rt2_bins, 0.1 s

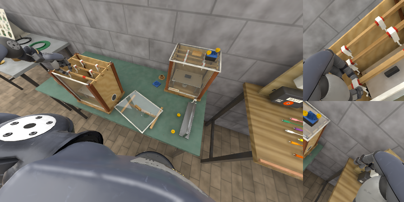R 496 -355 1274, 0 0 -100, 100 0 0, 96, tips 15 -12 123, 21 106 124, 4 106 125, -13 107 122, -28 104 102. L 383 654 1019, 2 3 -100, -100 1 -2, 6, tips 16 -32 124, 16 -61 126, 6 -45 63, -10 -43 56, -22 -41 51. Base. Head 21 56. Camera 116 25 1418, 52 20 -83, 36 -93 0

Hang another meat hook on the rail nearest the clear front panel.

0 128 128 128 128 128 128 0 128 128 128 128 128 128 128 128 128 128 128 128 128 128 128 128 128 129 128 128 128 235 128 129 128 128 127 128 128 128 128 128 128 128 128 128 128 128 128 128 128 128
